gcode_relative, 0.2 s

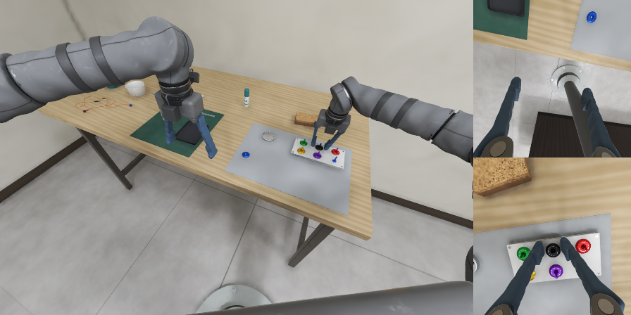R 609 -405 29, 16 -9 -98, -48 -88 0, 35. L 484 84 190, 0 0 -100, -48 -88 0, 124. Camera 98 -8 562, 66 -7 -75, -10 -100 0

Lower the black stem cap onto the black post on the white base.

T1 G91 G1 X0.0 Y0.0 Z0.0 A0.0 B0.0 C0.0 S34.4
